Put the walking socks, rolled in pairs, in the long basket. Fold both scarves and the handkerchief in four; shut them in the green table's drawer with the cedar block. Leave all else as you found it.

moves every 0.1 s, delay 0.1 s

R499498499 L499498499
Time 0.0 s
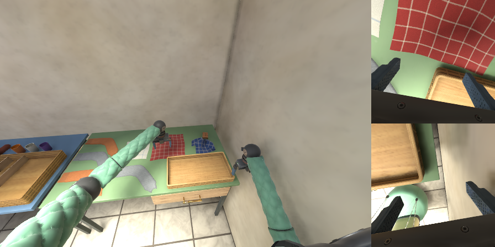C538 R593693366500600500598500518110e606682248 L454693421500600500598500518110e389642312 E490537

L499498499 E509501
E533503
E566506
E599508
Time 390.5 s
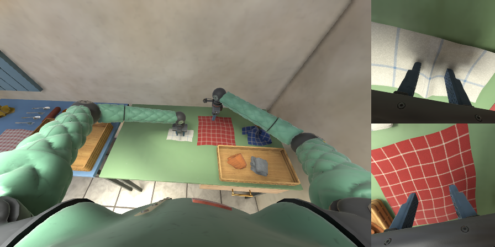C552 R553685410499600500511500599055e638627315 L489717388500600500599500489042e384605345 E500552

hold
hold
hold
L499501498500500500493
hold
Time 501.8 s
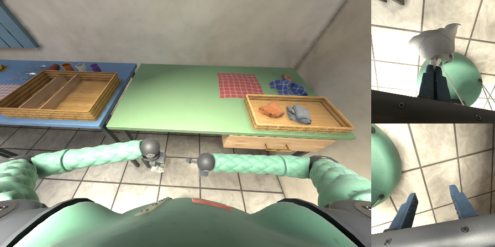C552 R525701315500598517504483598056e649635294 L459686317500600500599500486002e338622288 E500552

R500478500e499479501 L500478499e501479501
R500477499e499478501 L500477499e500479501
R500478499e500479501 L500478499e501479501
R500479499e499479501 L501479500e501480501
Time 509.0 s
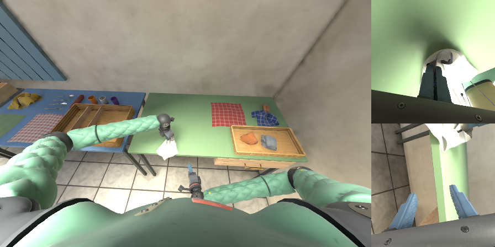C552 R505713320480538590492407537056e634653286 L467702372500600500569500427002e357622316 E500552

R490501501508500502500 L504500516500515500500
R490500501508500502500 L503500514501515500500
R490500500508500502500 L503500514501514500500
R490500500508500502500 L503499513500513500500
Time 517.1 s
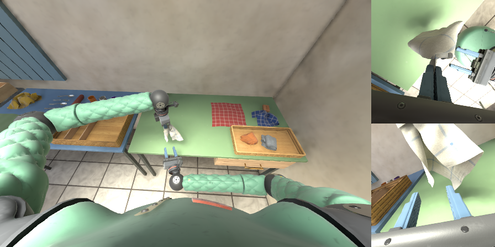C552 R473686346472505596592530525045e612667282 L470652361500600500537500407002e350600324 E500552

R497498507498501508500
hold
R500499500
hold
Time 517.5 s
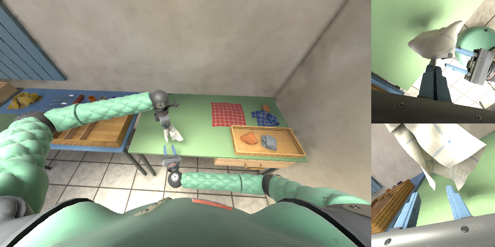C552 R472687348473505596590536524045e611668282 L470652361500600500537500407002e351600324 E500552

hold
R500498502
R499498505
R498499507
R498499509
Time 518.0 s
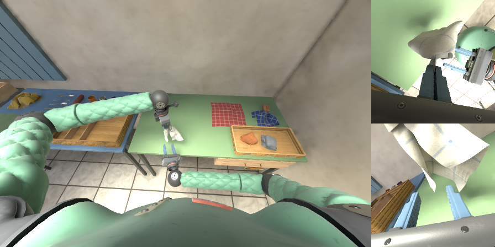C552 R471686350473505596590536524045e610668283 L470652361500600500537500407002e350600324 E500552

R498499511501499500500
R497499512e495497512
R497499513e494497513
R497499514e493498511
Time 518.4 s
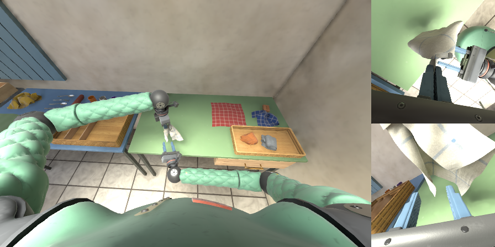C552 R469686356472504596590536525045e608667286 L470652361500600500537500407002e351600324 E500552

R497499512e494498509
R497498510e494498508
R498498508e495498507
R499499506e496499506
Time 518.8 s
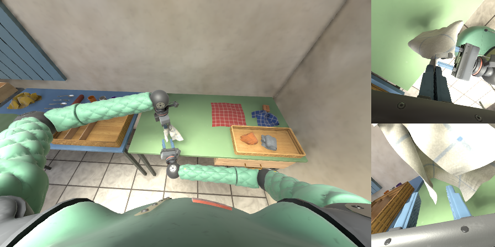C552 R468687360472504596590536525045e606667289 L470652361500600500537500407002e351600324 E500552

hold
hold
hold
R501499499501500501460
R501499498501500501460
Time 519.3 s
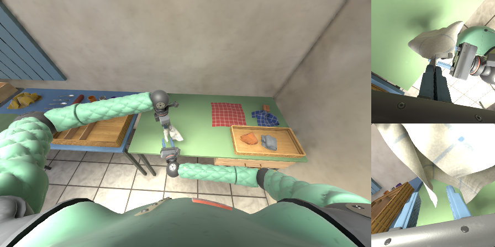C552 R468687361472504596590536525045e606667289 L470652361500600500537500407002e351600324 E500552

R501498498500500501460
hold
R501498499500500500477
R501499499
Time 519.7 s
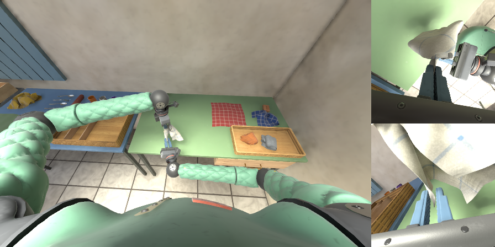C552 R468687361472504596589537525002e606667289 L470652361500600500537500407002e351600324 E500552

hold
hold
hold
hold
L500498499500497500500
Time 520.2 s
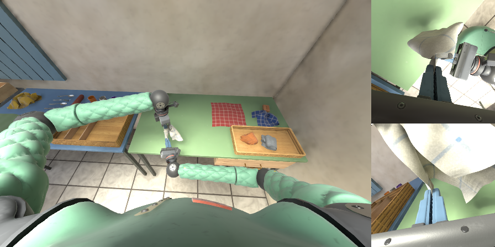C552 R468687361472504596590537525002e606667289 L470652361500600500537500407002e351600324 E500552

R500498499499500500500 L500497499500494500500
L500497500500491500500
R500498499498500499500 L499496500500488500500
R500498499498500499500 L499496501500485500500
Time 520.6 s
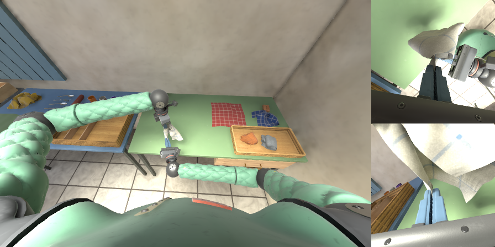C552 R467687361472505596590537524002e606667289 L469652361500600499546500411002e350601323 E500552

R500497499498500499500 L498496501500484500500e500500500
R500497499498501499500 L498495502500484500500
R499496499498501499500 L498495503501484500500
R499495499498500499500 L499496503501483500500
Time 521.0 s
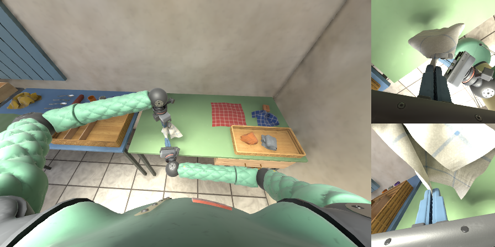C552 R467686361473509596590536522002e605667289 L468650362500600499566499425002e350601322 E500552

R499496499498500499500 L499496503500483500500
R499496499498500499500 L499496504500483501500
R499496499497500499500 L498496504500483501500
R500495499 L499496504500483500500
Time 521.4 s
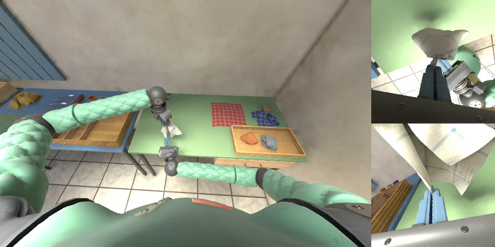C552 R466684361473512595591536521002e605667290 L467649365500600500583500444002e350602322 E500552

R499495499498501500500 L499496504500484500500
R499494499498501499500 L499496504501484500500
R498494498497500499500e496497507 L498496505501483500500
R498495498496500499500 L498497505500483500500
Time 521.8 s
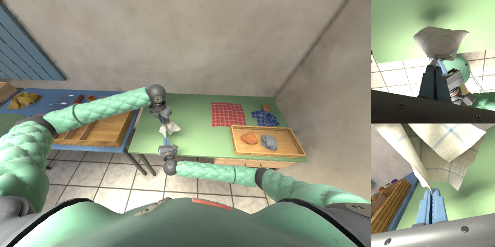C552 R465683361474516595592535519002e604667290 L466648367500600500594500466002e350604321 E500552

R499495499496501499500 L499497505500484500500
R499495499495501498500 L500497506500483500500
R499494499494501498500 L500497507500483500500
R498494499494501498500 L499497507500484500500e503501502
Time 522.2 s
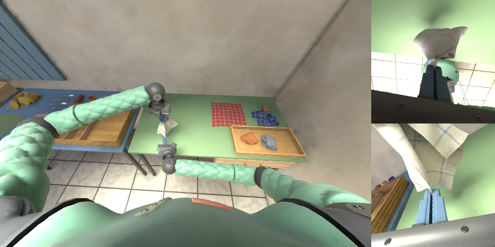C552 R464681361475523594593534516002e602667291 L465648370500600500600500490002e351606321 E500552

R498494499494501498500 L499497508501484500500e503500503
R498493499494501498500 L499497509501483500500
R498493499495500498500 L499497509500483500500
R498492499495500498500 L499497509500483500500
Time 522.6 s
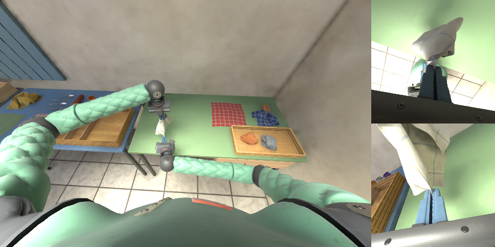C552 R463679361477532592594533512002e600667293 L464647374500600500599500515002e351606321 E500552

R498492499494501497500 L499497510500484500500
R497492499494501497500e489498510 L499497511500483500500
R496491499494501498500e490497511 L499498510500483500500
R497491499494501498500 L499498509500484501500
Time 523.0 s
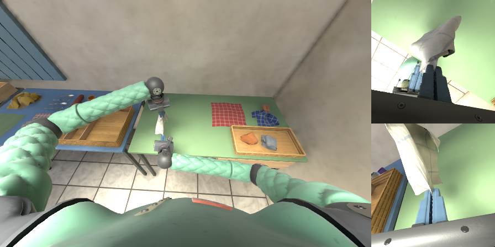C552 R461676361479541589595530509002e597667296 L464646379501600500592500539002e353607321 E500552

R497492499494501498500 L498498509501484501500
R496493498493501497500 L498499509501483500500
R496493498491501497500 L498500508500483500500
R495492498489501496500 L497501509500483500500
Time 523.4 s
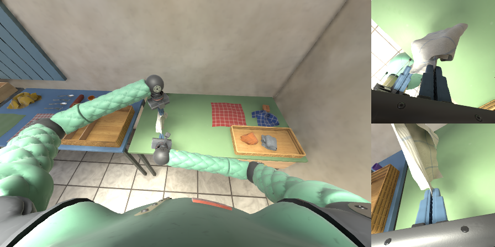C552 R459673361482550585596527505002e592667298 L462646383500600500579500561002e354609321 E500552

R495492498489502496500 L496503510501484500500
R494491497489502496500e478498512 L496505510501484500500
R494491497489502496500e478497513 L495507509500483500500
R493491497489501496500 L495507508500483500500
